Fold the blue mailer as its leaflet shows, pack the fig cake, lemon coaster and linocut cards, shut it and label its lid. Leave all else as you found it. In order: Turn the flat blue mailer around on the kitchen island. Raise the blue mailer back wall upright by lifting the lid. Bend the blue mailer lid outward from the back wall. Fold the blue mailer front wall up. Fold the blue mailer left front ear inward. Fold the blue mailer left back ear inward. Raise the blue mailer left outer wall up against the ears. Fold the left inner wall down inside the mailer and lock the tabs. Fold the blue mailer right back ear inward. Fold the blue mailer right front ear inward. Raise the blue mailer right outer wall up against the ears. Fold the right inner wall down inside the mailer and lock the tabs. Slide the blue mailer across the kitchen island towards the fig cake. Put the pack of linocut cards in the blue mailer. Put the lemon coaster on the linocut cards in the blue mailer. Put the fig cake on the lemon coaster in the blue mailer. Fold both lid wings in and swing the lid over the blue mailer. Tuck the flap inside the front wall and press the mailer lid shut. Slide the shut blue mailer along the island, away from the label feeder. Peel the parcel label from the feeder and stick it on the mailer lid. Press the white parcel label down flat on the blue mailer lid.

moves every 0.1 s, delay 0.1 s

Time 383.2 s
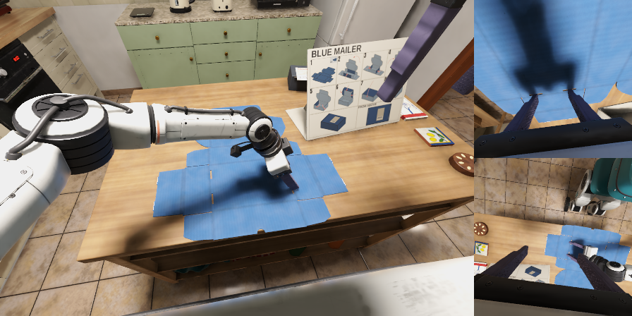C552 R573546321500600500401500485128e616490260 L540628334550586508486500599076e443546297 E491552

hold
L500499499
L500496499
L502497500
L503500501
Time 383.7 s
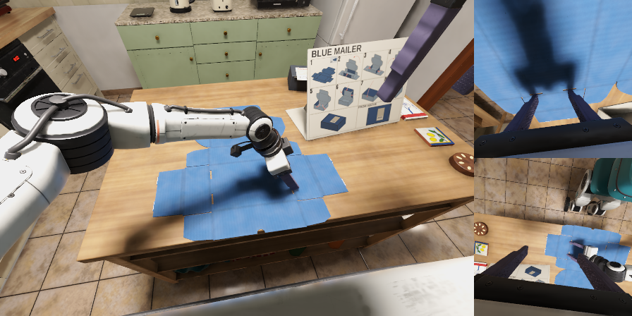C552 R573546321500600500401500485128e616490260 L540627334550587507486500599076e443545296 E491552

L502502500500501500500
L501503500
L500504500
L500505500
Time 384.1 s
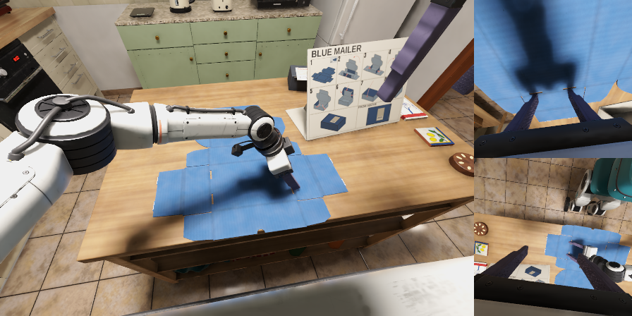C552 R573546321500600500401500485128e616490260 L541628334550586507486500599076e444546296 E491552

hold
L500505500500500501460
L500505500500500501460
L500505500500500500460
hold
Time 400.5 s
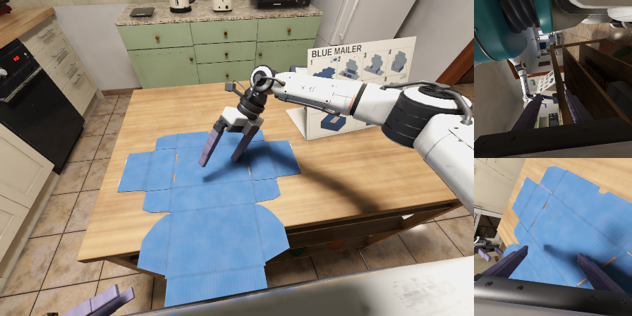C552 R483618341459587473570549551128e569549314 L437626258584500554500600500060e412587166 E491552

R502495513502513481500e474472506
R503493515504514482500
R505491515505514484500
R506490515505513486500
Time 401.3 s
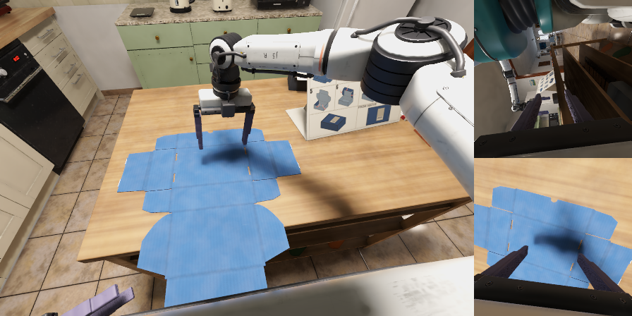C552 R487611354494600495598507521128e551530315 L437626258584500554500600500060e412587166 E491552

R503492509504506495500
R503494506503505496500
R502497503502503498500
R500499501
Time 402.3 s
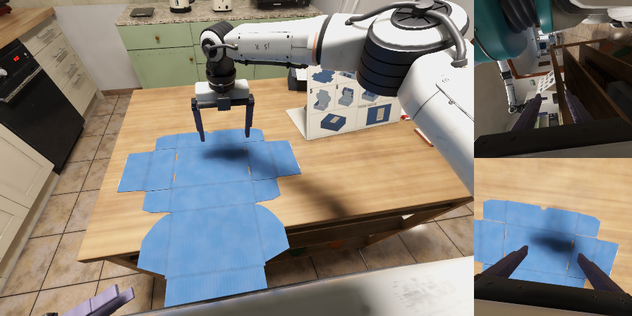C552 R488608357500600500599500514128e549527315 L437626258584500554500600500060e412587166 E491552

R495537492500501499500 L518500513
R494543491 L526500519
R495539493501501500500 L531499523
R497527496 L533500524500501501500
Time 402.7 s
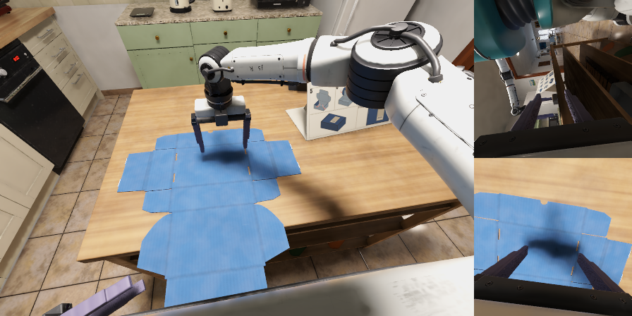C552 R486622354501600500599499513110e546536315 L446626265584500554500600500060e415591168 E491552

R499514498 L532500523
R500507500 L530500521
R500506500 L526500519500500500500
R500507500 L520500515
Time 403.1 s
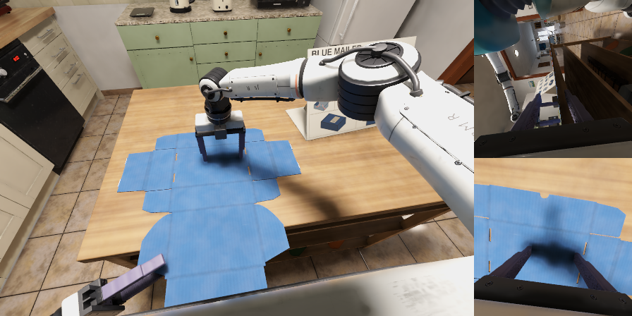C552 R485629353501600500599499512110e545538315 L460626275585500553500600500060e419596173 E491552

R500508500 L514500510
L507500506
hold
R500508500
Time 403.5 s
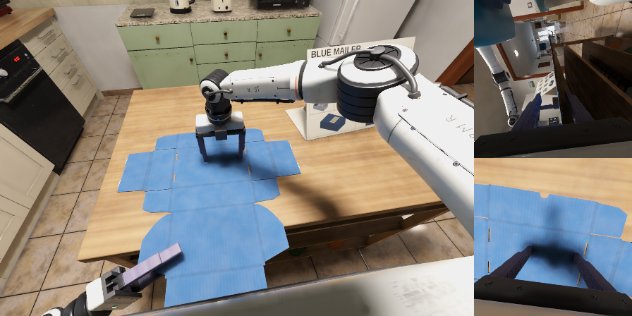C552 R485629353500600500599500512109e545539315 L465626279585500553500600500060e420598175 E491552

hold
hold
hold
L499501501
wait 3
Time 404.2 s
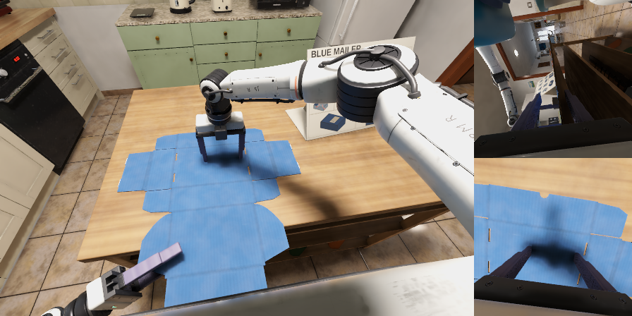C552 R485629353500600500599500512109e545539315 L465626279585500553500600500060e420598175 E491552

R500510500 L500497502500500500494
R500511500 L500494501
R500513500 L499493501
R500515500 L499492502498500500500
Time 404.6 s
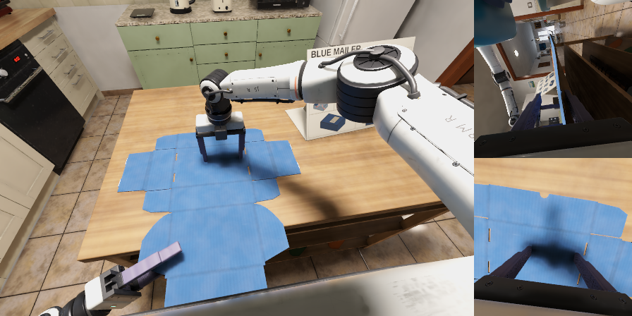C552 R485629354500600501599500512109e545539315 L465624279584500553499600500060e420597174 E491552

L499485507492501499500e484493499
L499478512486501498500e474491502
L498474515483500497500
L498474517482499497500
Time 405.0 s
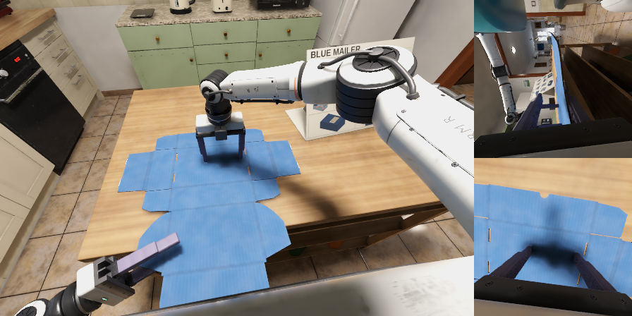C552 R485630354500600501599500512109e545539315 L464616283585508552502598482054e410594175 E491552

L497478522482499498500
L496482527482500498500
L496484530482499497500
L496485530482499497500
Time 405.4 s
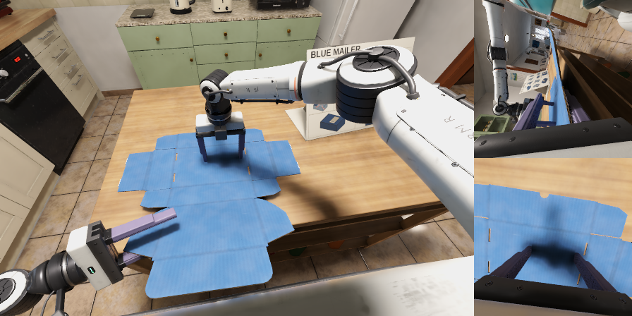C552 R485629354500600501599500512110e545539315 L463607293586520548504589456055e394591187 E491552

L496488530482499497500
L495493530482499497500
L496496530482499498500
L496497531482499498500
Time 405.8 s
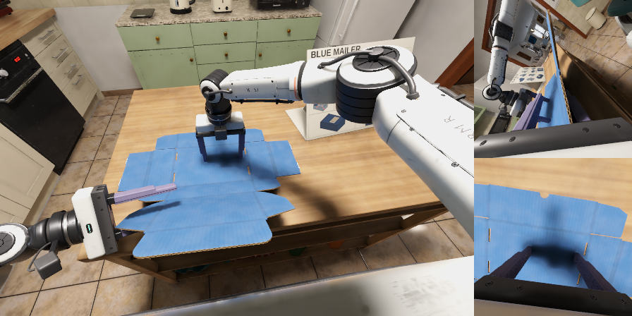C552 R485629354500600501599500512109e545539316 L462602304586529541507573432055e382589206 E491552

L496499530483498498500
L498503529483499497500
L499505529483499497500
L499508530483499497495
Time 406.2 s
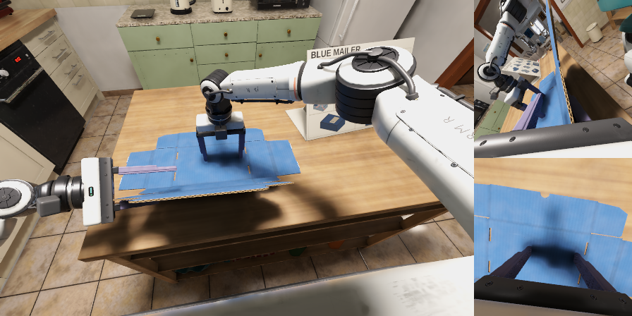C552 R485630355500600501599500512109e545539316 L460601315587538532509552415055e379587223 E491552

L501513529483499497500
L501514525483499497500
L501517522483499497500
L500518521483499498496
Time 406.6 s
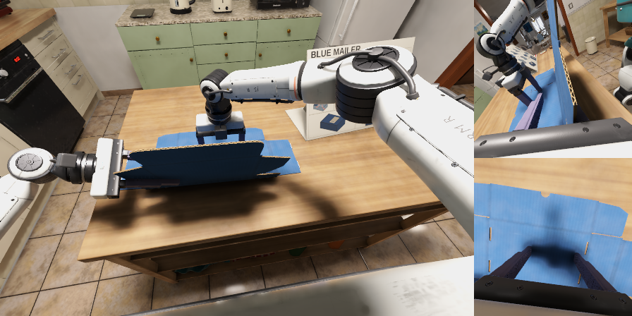C552 R485629355500600501599500512109e545539315 L459605324589541522511527404050e382588237 E491552

L500519516485499499500
L501521512488500499500
L501522509490500499500
L501523508490500499500
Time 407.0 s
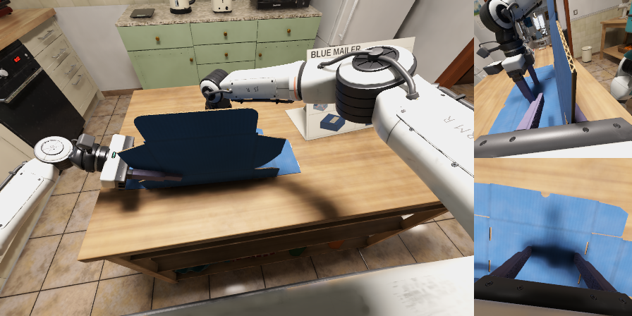C552 R485629355500600501599500512110e545539315 L458612329590542514511508401047e386588246 E491552

L501525506493499500500
L501526503496499500460
L501518498498500500460
L501507495500500500460
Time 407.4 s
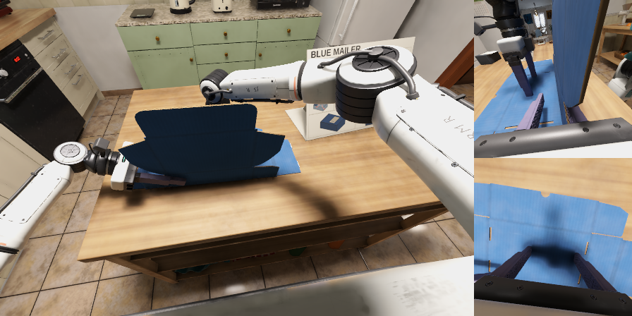C552 R485629355500600501599500512110e545539315 L459621330590543511512500401047e389590248 E491552

L501502494
L500502494500500500470
L500502495
L500502495
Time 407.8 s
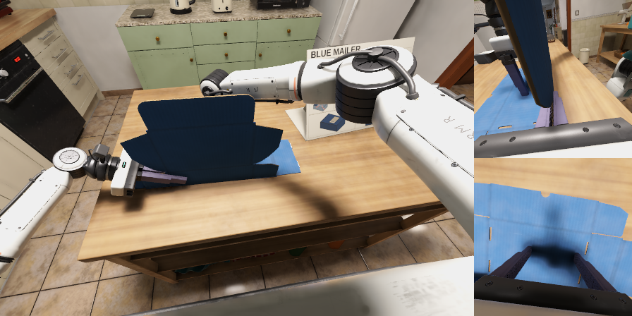C552 R485629355500600501599500512110e545539315 L459621326589543512513501401004e388591245 E491552

hold
L500501497498501499500
hold
hold
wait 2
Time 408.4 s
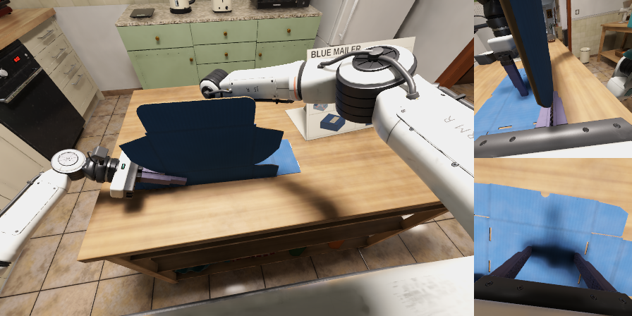C552 R485629354500600501599500513110e545539315 L459621326589543512513502401002e387591244 E491552

R503491498499500500460 L500501499
R504468499499500500460e508476501 L499500500
R504448502500501500460e508466500
R505444499e511468498 L500500500
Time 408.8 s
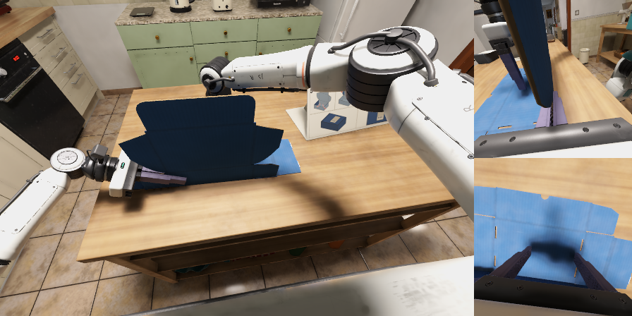C552 R486617354500600500599500512104e548530315 L459620326590543511512501401002e388590244 E491552

R505445496500500500460 L501500500
R506447494500500499460
R506448490499500499460
R506450484499500500460
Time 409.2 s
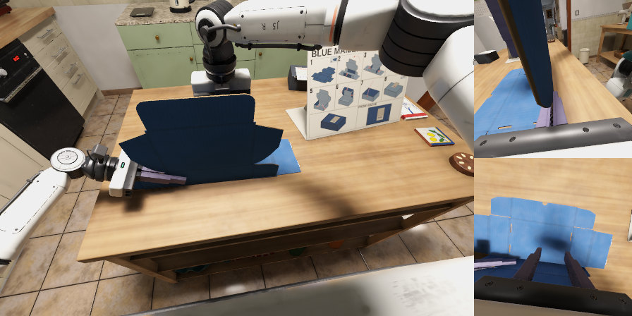C552 R489593351500600501599500512038e553517313 L459620326590543511512501401002e388590244 E491552

R508455475500500500462
R509464467
R507481467
R505495470
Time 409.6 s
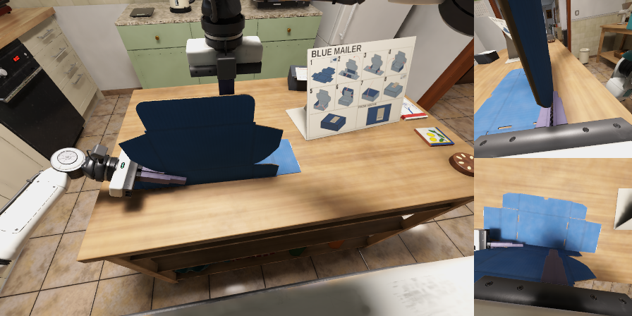C552 R492577338500600502599500512000e562507310 L459620326590543511512501401002e388591244 E491552

R503502472
R503503472
R503506472
R503509474
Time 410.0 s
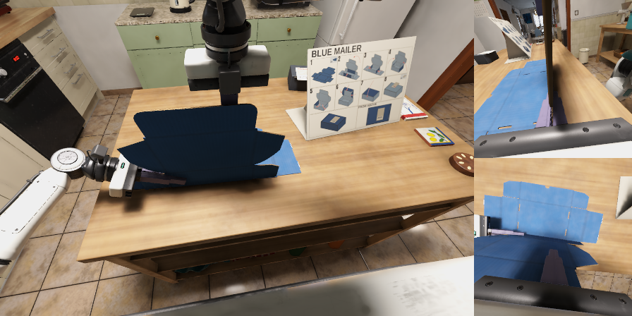C552 R494578326500600501599500512000e567505308 L459620326590543511511502401002e388590244 E491552

R503511474e505497498
R503512474e505497498
R503515476e504500500
R503518478
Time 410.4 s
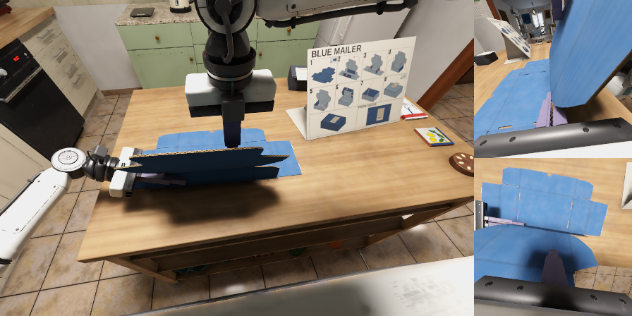C552 R495584315500600501599500512000e569504307 L459621326590543511511502401003e388591244 E491552

R503520479
R502522479
R502531479
R502537482
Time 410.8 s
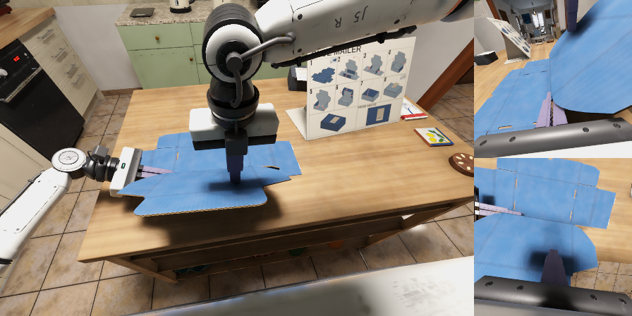C552 R496594306500600501599500512000e568507309 L459621326590543511511502401003e388591244 E491552

R501520499
R501497520499499500500
R503485537
R507484546
